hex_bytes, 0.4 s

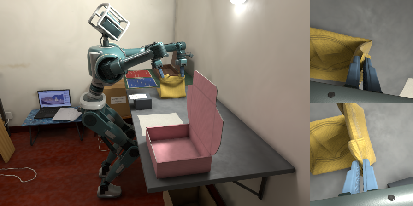R 55 500 1638, 35 93 -7, 15 -13 -98, 8. L 202 501 1665, 9 99 -12, 19 -13 -97, 8. Base. Camera 666, 0 40 92, 100 0 0

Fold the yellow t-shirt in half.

82D8FC82F7F87FC82AEED82291B8247F87FB842EFF7C98BA839
